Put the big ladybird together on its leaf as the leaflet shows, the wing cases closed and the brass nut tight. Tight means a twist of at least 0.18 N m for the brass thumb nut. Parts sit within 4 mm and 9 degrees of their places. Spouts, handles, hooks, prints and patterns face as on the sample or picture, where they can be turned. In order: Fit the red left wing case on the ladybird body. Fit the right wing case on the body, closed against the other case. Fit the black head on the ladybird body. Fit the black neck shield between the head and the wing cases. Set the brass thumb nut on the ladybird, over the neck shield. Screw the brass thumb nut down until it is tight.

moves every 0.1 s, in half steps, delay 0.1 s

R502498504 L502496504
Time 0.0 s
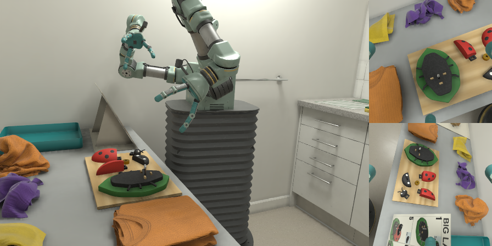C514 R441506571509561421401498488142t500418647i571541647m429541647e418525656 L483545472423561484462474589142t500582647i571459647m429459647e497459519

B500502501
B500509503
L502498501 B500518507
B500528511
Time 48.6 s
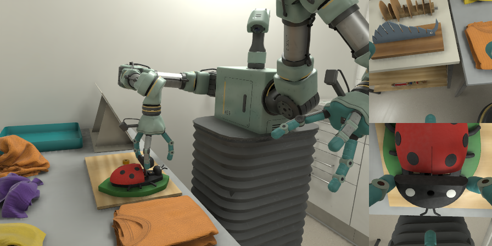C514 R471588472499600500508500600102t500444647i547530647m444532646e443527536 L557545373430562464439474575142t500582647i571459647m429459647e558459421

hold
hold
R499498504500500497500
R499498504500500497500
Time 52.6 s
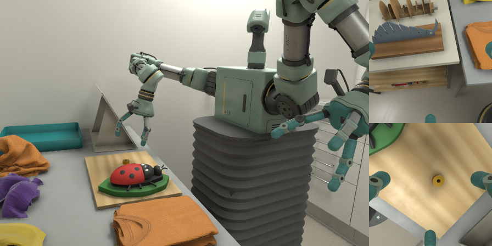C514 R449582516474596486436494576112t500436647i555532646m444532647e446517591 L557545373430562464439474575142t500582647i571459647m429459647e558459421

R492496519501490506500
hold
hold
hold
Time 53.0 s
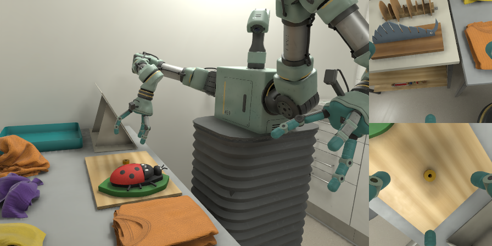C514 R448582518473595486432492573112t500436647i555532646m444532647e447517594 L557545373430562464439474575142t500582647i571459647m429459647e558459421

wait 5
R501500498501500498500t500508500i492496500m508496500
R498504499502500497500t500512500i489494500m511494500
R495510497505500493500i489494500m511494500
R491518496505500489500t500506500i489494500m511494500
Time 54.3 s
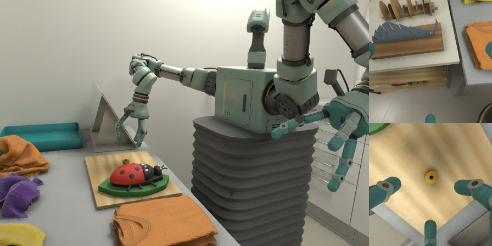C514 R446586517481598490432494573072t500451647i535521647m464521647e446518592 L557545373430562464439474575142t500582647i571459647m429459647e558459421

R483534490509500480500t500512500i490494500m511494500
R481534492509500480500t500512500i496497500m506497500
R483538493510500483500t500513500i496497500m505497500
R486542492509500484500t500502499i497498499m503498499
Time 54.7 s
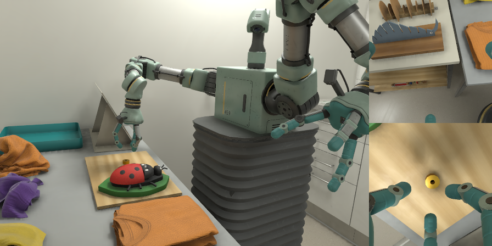C514 R444592516492600496431497573047t500465647i526515647m475515647e444521588 L557545373430562464439474575142t500582647i571459647m429459647e558459421

R489548495508500486500t500504499i491495498m508495498
R491552496505500489500t500502500i499500500m501500500
R494550498t500506499i497499499m503498499
R498546499t500502500i502501501m498501501
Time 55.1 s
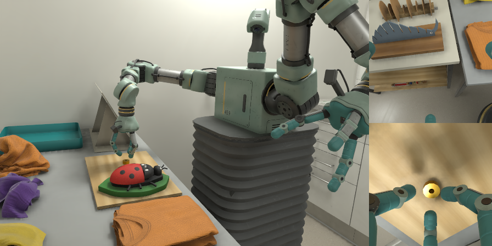C514 R442601514500600500431500573035t500472646i521512646m479512646e442526583 L557545373430562464439474575142t500582647i571459647m429459647e558459421

R502532501t500501500i498499500m501499500
R502520501t500504499i494497498m505497498
Rt500501500i499500500m501500500
Ri503502501m497502501
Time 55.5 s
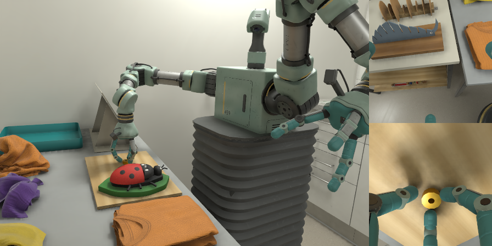C514 R442605514500600500431500573029t500475646i518511645m482510645e442529583 L557545373430562464439474575142t500582647i571459647m429459647e558459421

R502500501t500499501
hold
hold
Rt500505500i497498500m504498500
Rm504498500
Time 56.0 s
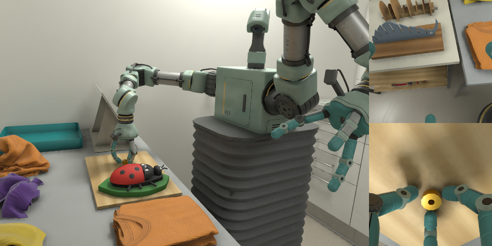C514 R442605514500600500431500573036t500474647i522513646m478513646e442529583 L557545373430562464439474575142t500582647i571459647m429459647e558459421

Rt500505500i496497500m504498500
Rt500505500i496498500m504498500
Rt500505500i496498500m504498500
Rt500505500i496498500m501499500
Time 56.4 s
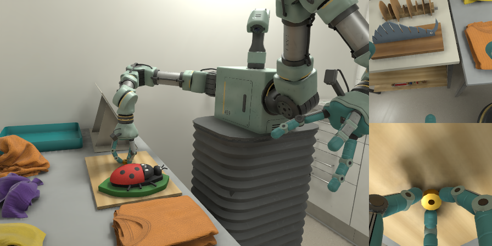C514 R442605514500600500431500573024t500481647i518510647m482511647e442529583 L557545373430562464439474575142t500582647i571459647m429459647e558459421

Rt500501499i498499499m502498499
Rt500504498i494496497m507496497
Rt500507497i490494495m511494495
Rt500506497i493496496m508496496
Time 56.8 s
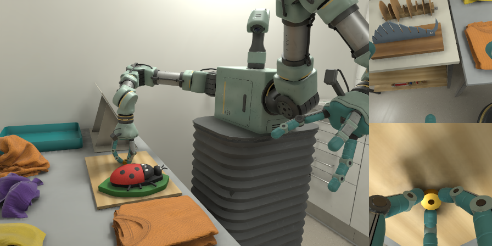C514 R442605514500600500431500573022t500482647i517510647m483510647e442529583 L557545373430562464439474575142t500582647i571459647m429459647e558459421

hold
hold
Ri492496497
hold
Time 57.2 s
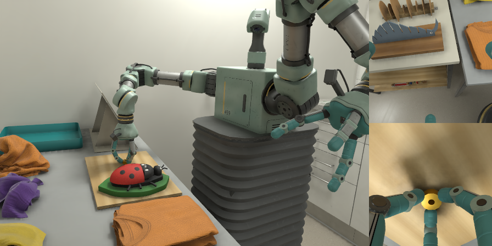C514 R442605514500600500431500573021t500482646i517510646m484510646e442529583 L557545373430562464439474575142t500582647i571459647m429459647e558459421

hold
R502488501i491495496m508496497
R502478501t500506498
R503458495500496500500m508495496
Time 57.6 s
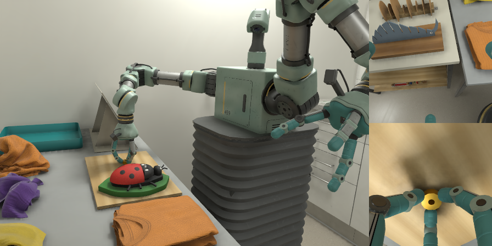C514 R442605514500600500431500573021t500482646i517510646m484510646e442528583 L557545373430562464439474575142t500582647i571459647m429459647e558459421

R509442487500488500500
R521432466500472500500
R535430444500456500500
R549438417500434500500t500507497i490495495m509496496
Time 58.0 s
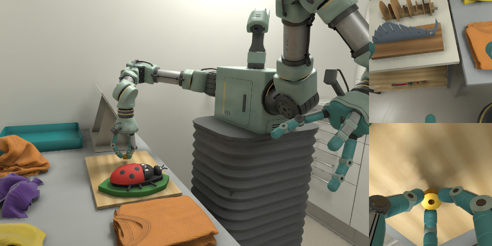C514 R442598513500600500428500569021t500482646i517510646m484509646e442525582 L557545373430562464439474575142t500582647i571459647m429459647e558459421

R561446396500418500500
R569454382500406500500
R573458375500400500500m509495496
R574460374500398500500
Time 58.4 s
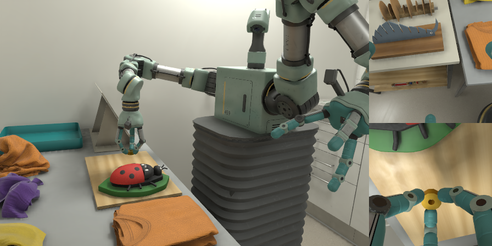C514 R452589496500600500405500531021t500482646i517509646m484510646e441516562 L557545373430562464439474575142t500582647i571459647m429459647e558459421

R573464375500400500500
R567476388500410500500
R557488406500424500500
R540502433498444499500
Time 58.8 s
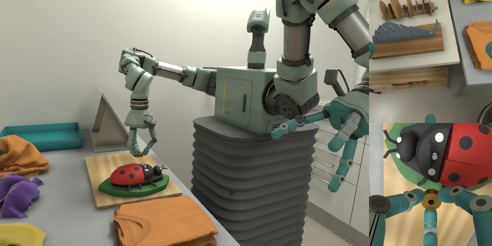C514 R462584477500600501402500480021t500482646i517509646m484509646e445511542 L557545373430562464439474575142t500582647i571459647m429459647e558459421

R527512458498464499500
R514516480
R507514493
hold
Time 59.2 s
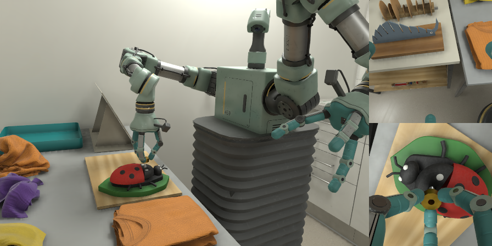C514 R467586470500600500408500461021t500482646i517509646m484509646e446513536 L557545373430562464439474575142t500582647i571459647m429459647e558459421

hold
hold
R500498503
hold
hold
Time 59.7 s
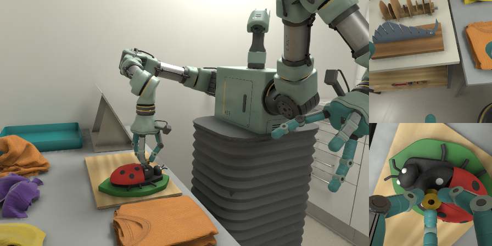C514 R467587470500600500408500461021t500482646i517509646m484509646e446513535 L557545373430562464439474575142t500582647i571459647m429459647e558459421

hold
hold
R499498504
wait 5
R502498504
R502500504
hold
hold
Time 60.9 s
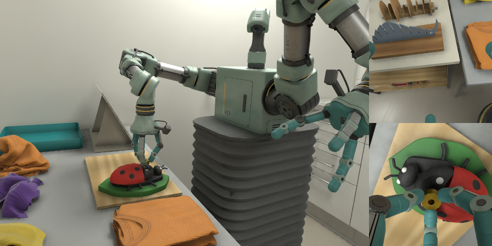C514 R466587470500600500408500461021t500482646i517509646m484509646e446513536 L557545373430562464439474575142t500582647i571459647m429459647e558459421

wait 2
R500500503
hold
R500502503
R500504503
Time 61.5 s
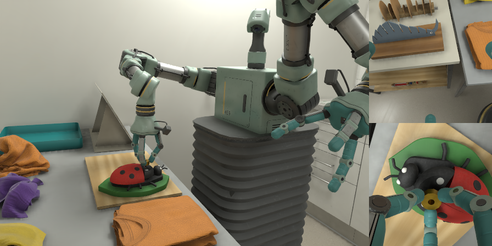C514 R466588470500600500408500461021t500482646i517509646m484509646e446513536 L557545373430562464439474575142t500582647i571459647m429459647e558459421

R500506503
R502508504
R502508504
R502508504499498502500
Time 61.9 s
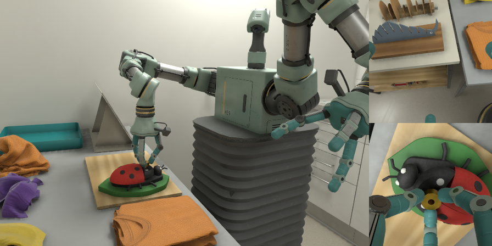C514 R466589470500600500408500461021t500483646i517510646m484510646e446514536 L557545373430562464439474575142t500582647i571459647m429459647e558459421

R500508503
R500496503500500500500t500508496i489495495m510495495
R500496503
hold
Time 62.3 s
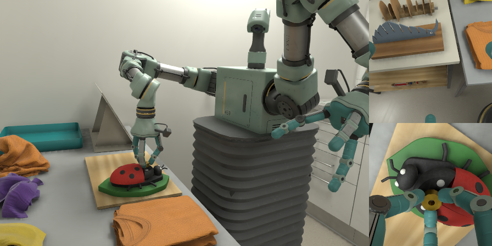C514 R466589470500600500408500460021t500483646i517510646m484510646e446514536 L557545373430562464439474575142t500582647i571459647m429459647e558459421

Ri489494495
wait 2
R500498503t500504498i493497497m506497497
R500500503t500501500i499499500m501499500
R500498503t500499500i501501500m499501500
R500496503t500498500i502501500m498501500
R500490503t500497500i503502500m497502500
R502482501
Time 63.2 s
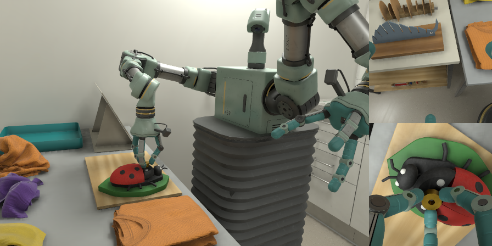C514 R466589470500600500408500461025t500481646i519511646m482511646e446514536 L557545373430562464439474575142t500582647i571459647m429459647e558459421

R502474501t500497500i501501500m499501500
R504472501m499500500
R503478502t500498500
Rm499500500
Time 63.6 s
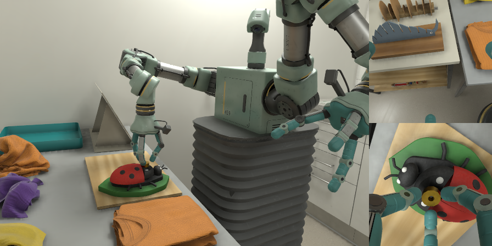C514 R466587470500600500408500461030t500478646i520512646m480512646e446513536 L557545373430562464439474575142t500582647i571459647m429459647e558459421

R500494503499498502500
Rt500499500
Ri501500500
R500498503500500500500
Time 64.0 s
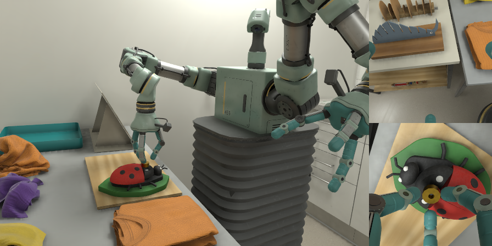C514 R467585470499600500408499460031t500476646i520512646m480512646e446512536 L557545373430562464439474575142t500582647i571459647m429459647e558459421

R500496503500496500500t500504500i497498500m503498500
R500496503500478500500t500510500i492495500m504498500
R502498501500456500500t500504500i496498500m504498500
R502498501500438500500t500505500i496497500m504498500
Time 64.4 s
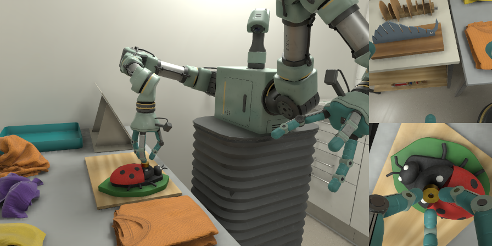C514 R466585470499600500412499453021t500483646i516509647m483510646e446511536 L557545373430562464439474575142t500582647i571459647m429459647e558459421

R500498503502428501500t500503500i497498500m504498500
R500498503502424501500i497498500m504498500
R500498503500422500500t500503499i495498498m504497498
R500498503500422500500t500501500i499500500m502499500
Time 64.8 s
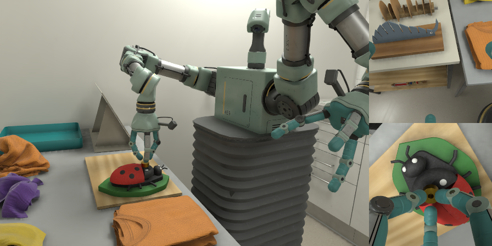C514 R467585470499600500436500423013t500486646i512507646m487508646e447509535 L557545373430562464439474575142t500582647i571459647m429459647e558459421

R500500503500426500500
R500510503500444500500t500499501i501500501
R503518502501474498500
R503518502501532498500
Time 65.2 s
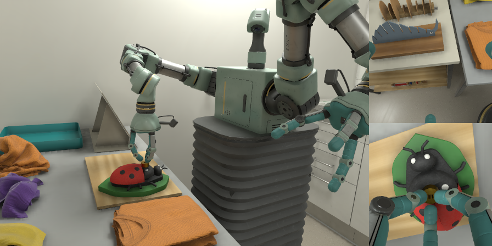C514 R466587470499600500464500407013t500486647i512507647m488507647e447509535 L557545373430562464439474575142t500582647i571459647m429459647e558459421

R500512503500588500500
R502508504500628500500
R502508504500650500500
R502508504498658499500m498500502
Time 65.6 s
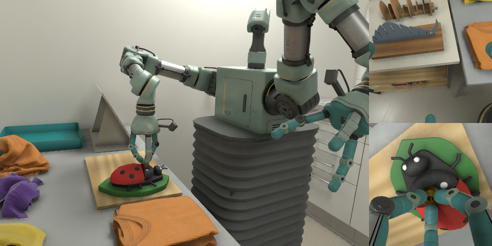C514 R466587470499600500423499436012t500486647i512507647m489507645e447511535 L557545373430562464439474575142t500582647i571459647m429459647e558459421

R502508504498660499500e489538505
R502508504498662499500m497499502
R502508504498662499500
R503508502498662499500t500500499m496499502
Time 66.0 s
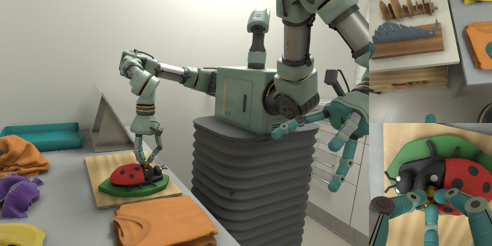C514 R466587470499600500401499514012t500486647i513507647m490508646e446515536 L557545373430562464439474575142t500582647i571459647m429459647e558459421

R503508502498662499500
R503508502500662500500m495499503
R503508502500662500500
R503508502500662500500t500500501m494499503
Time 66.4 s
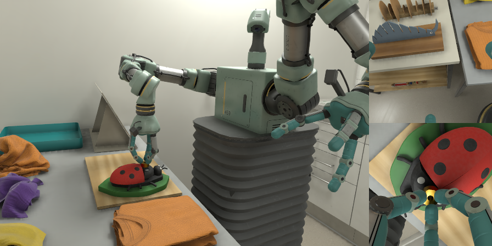C514 R466587470500600501444499583011t500486646i513507647m490507646e445519536 L557545373430562464439474575142t500582647i571459647m429459647e558459421

R502508501497662500500e493550500
R502508501497662500500m493499503
R500508503499660502500m492499504
R500508503499662502500
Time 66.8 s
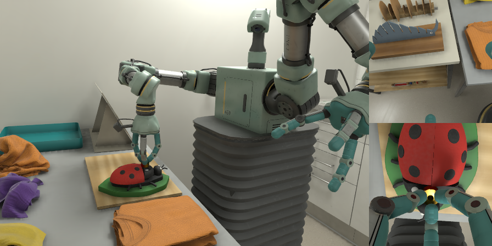C514 R467587470500600500513500599011t500486647i513507647m490507646e444524536 L557545373430562464439474575142t500582647i571459647m429459647e558459421

R500508503500662500500m491499504
R500510503499662502500m490500504
R499510502500662500500
R499510502500662500500m489501504
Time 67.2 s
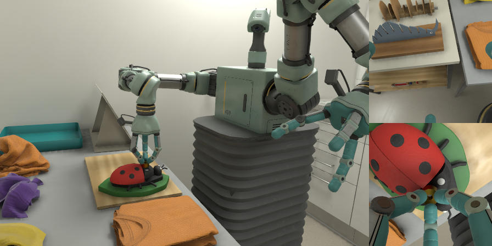C514 R467587470500600500582500557011t500486647i513507647m490506646e443529536 L557545373430562464439474575142t500582647i571459647m429459647e558459421

R499510502500662500500t500500499
R499510502500662500500e503554492
R500510503502662501500m489502505e503560495
R500510503502662501500m488502505
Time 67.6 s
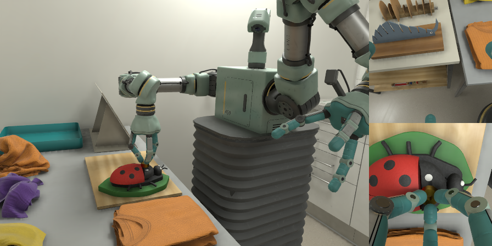C514 R467587470500600500598500478011t500486646i513507647m489506646e443536536 L557545373430562464439474575142t500582647i571459647m429459647e558459421

R499508504502662501500
R499510504502662501500t500500501e506538492
R499510504500654500500m488503505
R499510504500616500500
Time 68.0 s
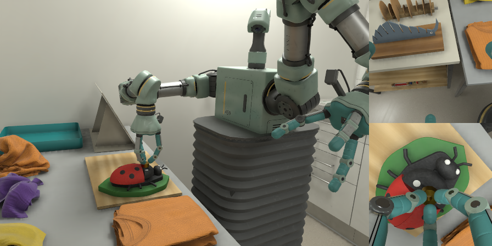C514 R467587470499600500541500409012t500485647i513507647m489506646e444544535 L557545373430562464439474575142t500582647i571459647m429459647e558459421

hold
R499510504503534500500m488503505
Rm488504505
hold
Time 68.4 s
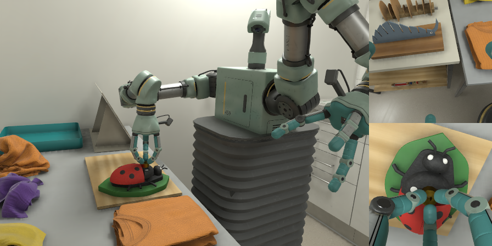C514 R467587470499600500512500401012t500485647i513507647m488506646e444545534 L557545373430562464439474575142t500582647i571459647m429459647e557459421

hold
R498500506501502498500
R500492507501494498500m487504505
R498490506501456498500
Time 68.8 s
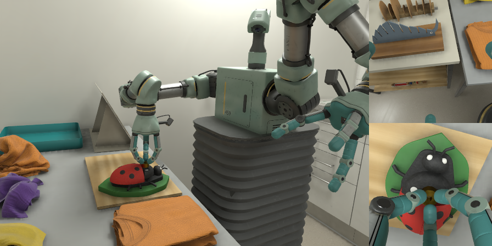C514 R467587470499600500512500401013t500485647i513507647m488506647e445545534 L557545373430562464439474575142t500582647i571459647m429459647e557459421

R499492504500414500500m488504504
R500494503500376500500m502500499
R503494502500358500500m509498497
R503494502500350500500m510497497
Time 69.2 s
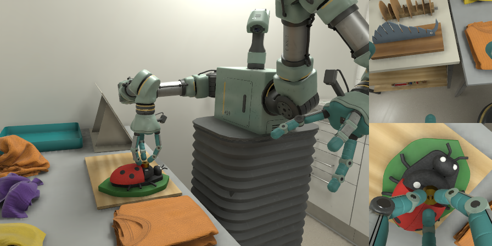C514 R466586470500600500552500414019t500485647i513507647m479509650e444542535 L556545373430562464439474575142t500582647i571459647m429459647e558459421

R500496503500348500500m506498498
R500498503500348500500m503499498
R500498503500348500500
R500498503500348500500
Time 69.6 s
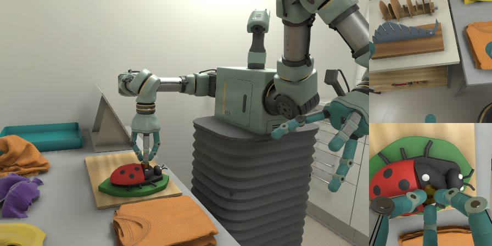C514 R466586470500600500599500487013t500485647i513507647m487507647e443533536 L557545373430562464439474575142t500582647i571459647m429459647e558459421

R500498503501348498500
R500496503501348498500e502468501
R500496503500348500500
R500498503500346500500
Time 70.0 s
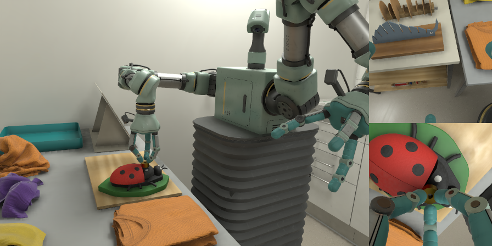C514 R467586470500600500579500562013t500485647i513507647m487507646e444527536 L557545373430562464439474575142t500582647i571459647m429459647e558459421

R500498503500346500500
R500498503500346500500
R502496501500348500500
R500498503500348500500
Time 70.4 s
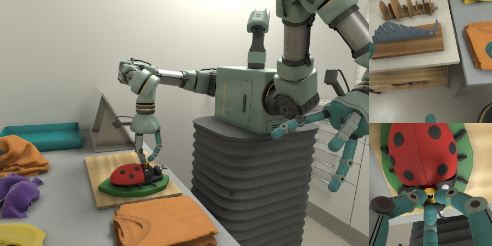C514 R466586470500600501510500599013t500485647i513507647m487507646e444521536 L557545373430562464439474575142t500582647i571459647m429459647e558459421

R500496503500348500500
R500498503500346500500
R500498503500346500500
R502498504501346498500
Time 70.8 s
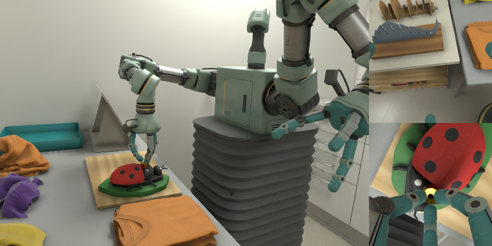C514 R466586470499600500435499576013t500485647i513507647m487507646e445516536 L557545373430562464439474575142t500582647i571459647m429459647e558459421

R502496504501348498500
R500498503500348500500
R502496501500348500500
R500498503500346500500e504486498
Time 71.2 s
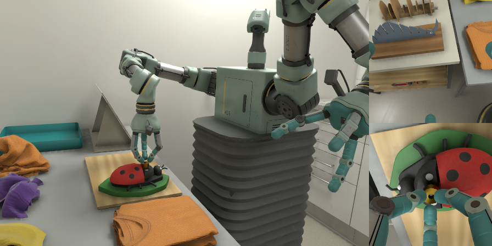C514 R466586470500600500401499517013t500485647i513507647m487507646e446513536 L557545373430562464439474575142t500582647i571459647m429459647e558459421

R500498503500346500500
R500498503501346498500
R500500503501354498500
R502508501500392500500
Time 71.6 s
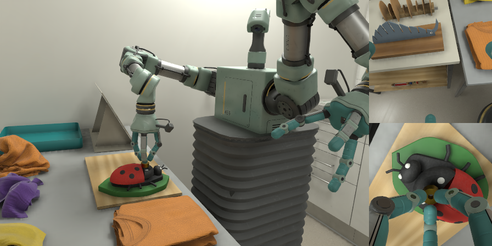C514 R467586470500600500426500433013t500485647i513507647m487507646e447510535 L557545373430562464439474575142t500582647i571459647m429459647e558459421

R500516503500442500500
R500516503500518500500
R502510504500582500500
R502508504500628500500
